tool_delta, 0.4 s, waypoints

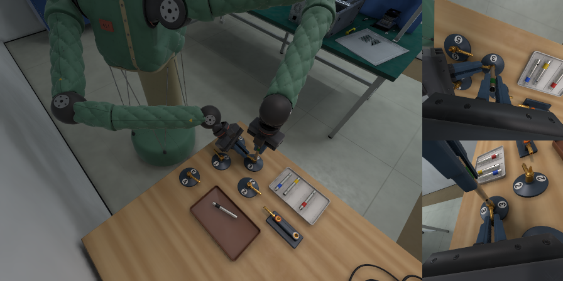R 153 704 425, 70 61 -38, -59 19 -78, 8. L 192 629 399, 0 100 1, 73 0 -68, 12. Camera 735, 2 82 57, 100 -2 0

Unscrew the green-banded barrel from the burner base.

R500500500501500500493 L499500500500499513511
